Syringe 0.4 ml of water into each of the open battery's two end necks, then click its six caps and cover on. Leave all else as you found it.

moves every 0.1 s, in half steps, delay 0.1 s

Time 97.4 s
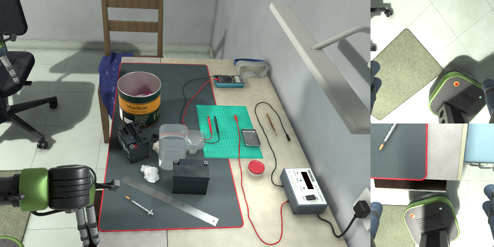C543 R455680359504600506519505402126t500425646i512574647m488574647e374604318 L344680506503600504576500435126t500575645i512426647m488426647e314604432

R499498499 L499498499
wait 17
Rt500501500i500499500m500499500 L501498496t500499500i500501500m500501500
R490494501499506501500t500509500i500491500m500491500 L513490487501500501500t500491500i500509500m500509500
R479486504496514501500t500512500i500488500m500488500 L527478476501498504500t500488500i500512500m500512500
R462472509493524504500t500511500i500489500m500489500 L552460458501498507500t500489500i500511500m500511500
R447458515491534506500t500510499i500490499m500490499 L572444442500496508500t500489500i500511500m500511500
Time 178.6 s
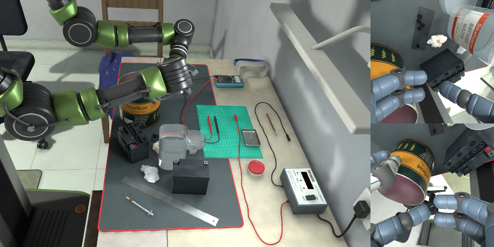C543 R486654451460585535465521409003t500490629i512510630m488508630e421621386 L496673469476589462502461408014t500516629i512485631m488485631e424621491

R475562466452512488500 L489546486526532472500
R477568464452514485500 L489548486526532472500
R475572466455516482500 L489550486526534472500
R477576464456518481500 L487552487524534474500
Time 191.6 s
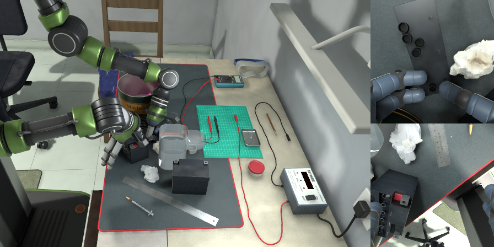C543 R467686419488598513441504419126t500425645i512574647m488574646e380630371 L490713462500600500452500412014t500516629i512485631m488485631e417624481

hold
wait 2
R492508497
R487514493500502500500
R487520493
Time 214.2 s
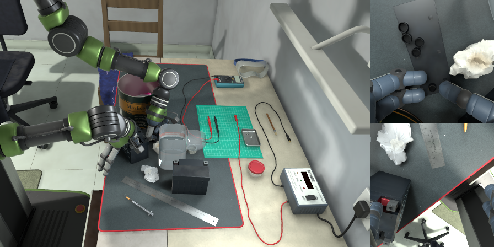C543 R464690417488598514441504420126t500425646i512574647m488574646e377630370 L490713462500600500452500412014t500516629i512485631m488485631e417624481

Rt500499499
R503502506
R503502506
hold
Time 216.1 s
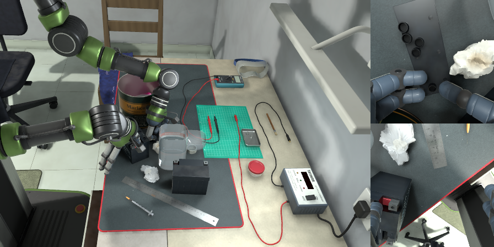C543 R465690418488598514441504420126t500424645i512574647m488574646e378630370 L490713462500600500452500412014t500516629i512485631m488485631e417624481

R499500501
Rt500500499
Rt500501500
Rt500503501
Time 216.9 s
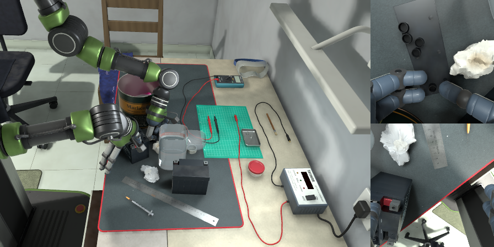C543 R465690418488598513440503420126t500423645i512574647m488574646e379630370 L490713462500600500452500412014t500516629i512485631m488485631e417624481

R499496501
R500492503
R501486507
R503480511
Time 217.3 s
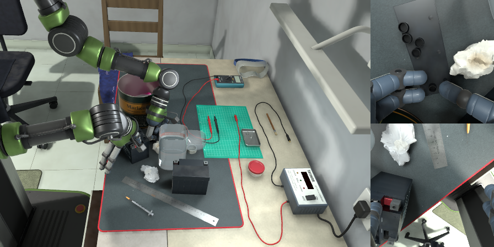C543 R465690418488598513440504420126t500425646i512574647m488574646e379630370 L490713462500600500452500412014t500516629i512485631m488485631e417624481

R503476514
R504476516
R504476516
R504476516
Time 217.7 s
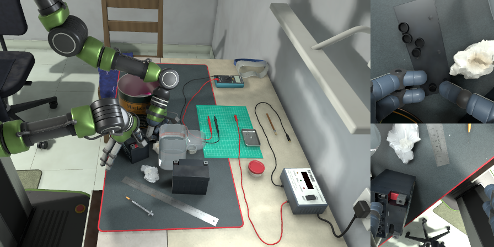C543 R466686419488598513440503420126t500425646i512574647m488574646e380630370 L490713462500600500452500412014t500516629i512485631m488485631e417624481

hold
hold
R499496504
hold
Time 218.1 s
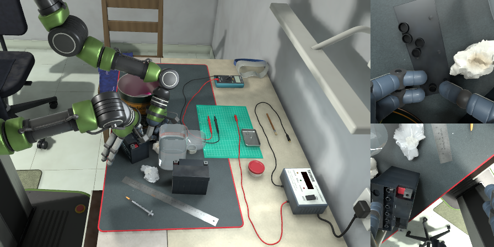C543 R467684421488598513440503420126t500425646i512574647m488574646e381630371 L490713462500600500452500412014t500516629i512485631m488485631e417624481

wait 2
R494506497
R490514493
R487520487
R486522486
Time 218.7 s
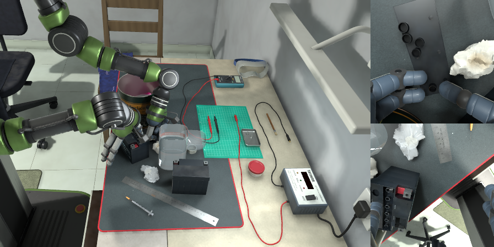C543 R467684421488598513441503420126t500425646i512574647m488574646e380630371 L490713462500600500452500412014t500516629i512485631m488485631e417624481

R488522484
R486522486
R490518490
R494514494
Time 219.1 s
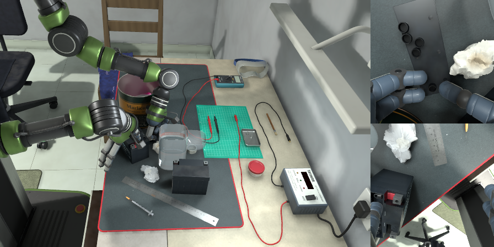C543 R465687418488598513440503420126t500425646i512574647m488574646e378630370 L490713462500600500452500412014t500516629i512485631m488485631e417624481

R497510497
R497508500
R497506500
R499506501
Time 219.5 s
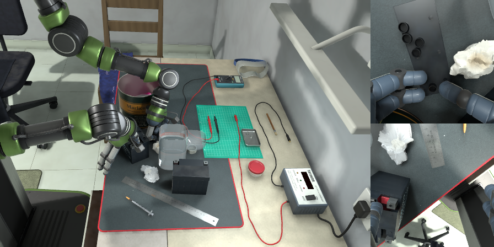C543 R464689417488598513440503420126t500425646i512574647m488574646e377630370 L490713462500600500452500412014t500516629i512485631m488485631e417624481

hold
R500504503
hold
hold
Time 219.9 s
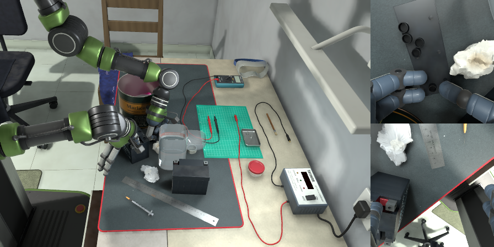C543 R464690417488598513440503420126t500425646i512574647m488574646e377630370 L490713462500600500452500412014t500516629i512485631m488485631e417624481

hold
hold
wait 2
R499502504
hold
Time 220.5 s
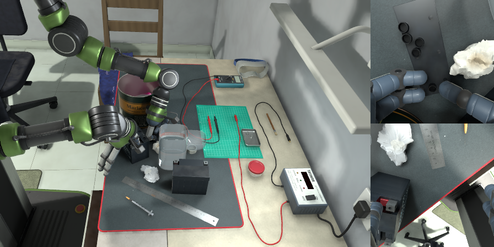C543 R465690417488598513440504420126t500425646i512574647m488574646e378630370 L490713462500600500452500412014t500516629i512485631m488485631e417624481

R500500506t500500499
R500500506t500499499
R501500507
hold
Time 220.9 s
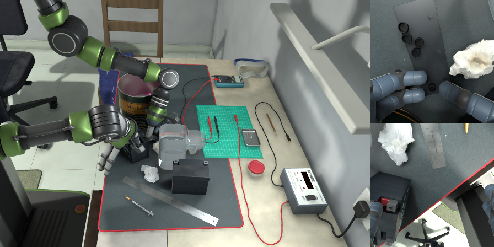C543 R465690417488598514440504420126t500426645i512574647m488574646e378630370 L490713462500600500452500412014t500516629i512485631m488485631e417624481

R500500506
R500500506t500499500
hold
R500498506
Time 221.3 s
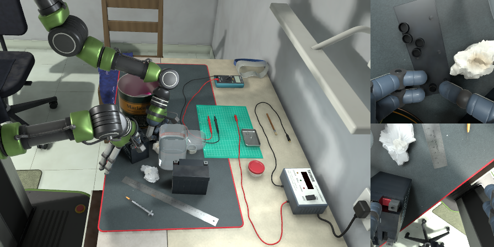C543 R465690418488598513440504420126t500424645i512574647m488574646e378630370 L490713462500600500452500412014t500516629i512485631m488485631e417624481

Rt500501500
hold
R499500504
hold
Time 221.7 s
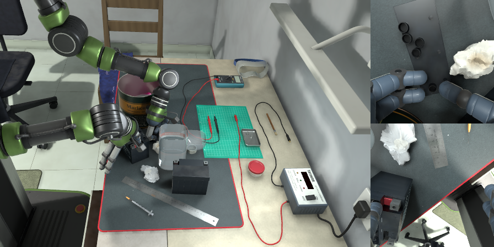C543 R465690418488598513440503420126t500425645i512574647m488574646e379630370 L490713462500600500452500412014t500516629i512485631m488485631e417624481

hold
hold
hold
R499496501
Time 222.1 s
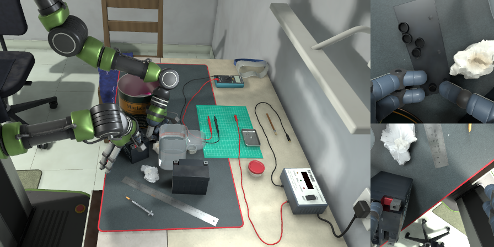C543 R465690418488598513440503420126t500425645i512574647m488574646e379630370 L490713462500600500452500412014t500516629i512485631m488485631e417624481

R500494503
R504494504
R506496506
R506498506
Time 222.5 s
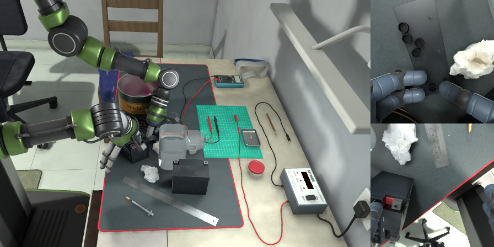C543 R466690419488598513440503420126t500425645i512574647m488574646e379630370 L490713462500600500452500412014t500516629i512485631m488485631e417624481

R501500504
R500502503
hold
hold
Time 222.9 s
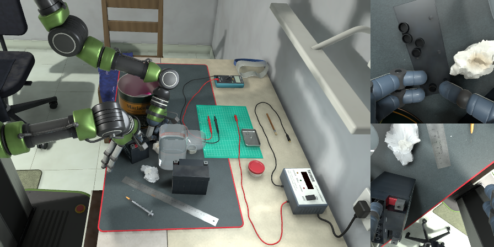C543 R467690419488598513440503420126t500425645i512574647m488574646e380630371 L490713462500600500452500412014t500516629i512485631m488485631e417624481

R500502503
hold
R500502506t500500501
R500500506
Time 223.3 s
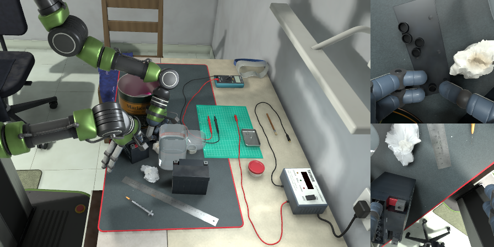C543 R467690419488598513440504420126t500425645i512574647m488574646e380630371 L490713462500600500452500412014t500516629i512485631m488485631e417624481

hold
hold
R500500503
hold
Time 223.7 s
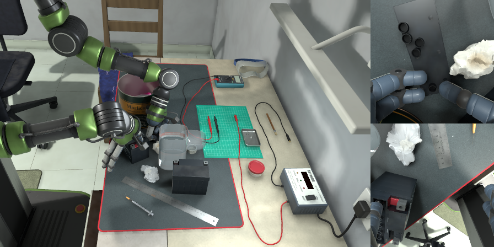C543 R467690420488598513440504420126t500425646i512574647m488574646e380630371 L490713462500600500452500412014t500516629i512485631m488485631e417624481

hold
hold
R500502503
hold
Rt500499499
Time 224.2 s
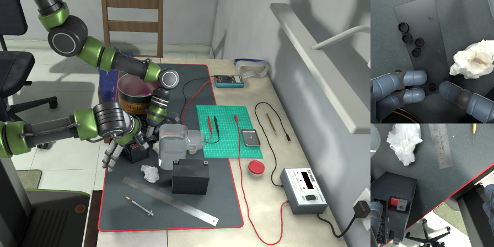C543 R467690420488598513441504420126t500425646i512574647m488574646e381630371 L490713462500600500452500412014t500516629i512485631m488485631e417624481

R501502504
hold
R501502504
R499502504
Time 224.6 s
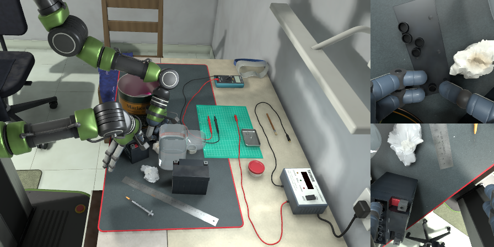C543 R467690420488598514441504420126t500424645i512574647m488574646e381630371 L490713462500600500452500412014t500516629i512485631m488485631e417624481

R499502504t500501500
hold
hold
R499500501
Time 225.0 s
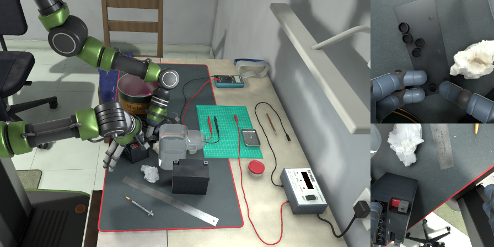C543 R468690420488598513440503420126t500425645i512574647m488574646e381630371 L490713462500600500452500412014t500516629i512485631m488485631e417624481

hold
hold
R496500501t500500501
hold
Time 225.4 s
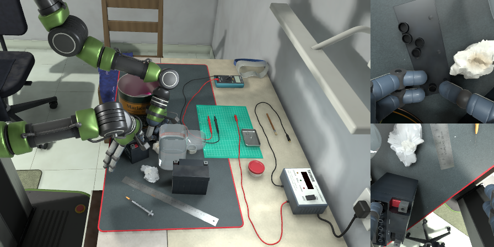C543 R468690420488598513440503420126t500425645i512574647m488574646e381630371 L490713462500600500452500412014t500516629i512485631m488485631e417624481

R494500500
R494500500
R494504500
R494508500
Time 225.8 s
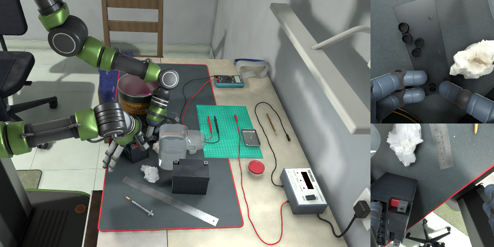C543 R467690420488598513440504420126t500424646i512574647m488574646e381630371 L490713462500600500452500412014t500516629i512485631m488485631e417624481

R496512501
R496512501
Rt500502500
R496508501
